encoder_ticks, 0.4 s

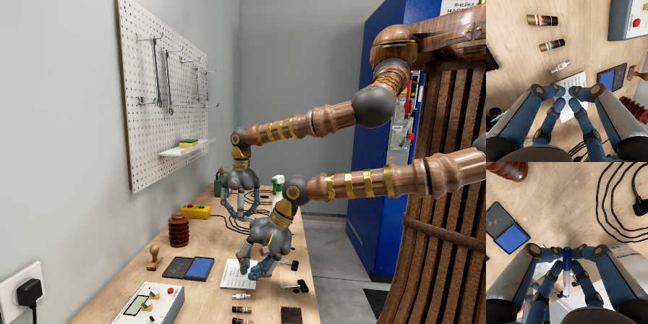R joints -26 75 106 96 108 76 -39, 640 -468 140, 1 -1 -100, -81 58 -1, 22, tips 0 -21 178, 21 2 177, 2 20 177, -21 -2 177. L joints -4 61 -89 58 -123 50 60, 748 -270 62, 27 -35 -90, 95 -9 31, 16, tips 0 18 179, 18 0 179, 0 -18 179, -18 0 179. Torso joints 563. Camera 1174 264 519, -58 -79 -20, -80 59 1
1756,2901,3249,3137,3271,2909,1607,22,0,-21,178,21,2,177,2,20,177,-21,-2,177,2001,2738,1031,2704,649,2613,2732,16,0,18,179,18,0,179,0,-18,179,-18,0,179,563

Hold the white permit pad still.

1750,2903,3250,3139,3268,2912,1611,7,0,-11,173,9,-8,170,-5,10,171,-9,6,170,2001,2738,1031,2705,647,2612,2733,16,0,18,179,18,0,179,0,-18,179,-18,0,179,563
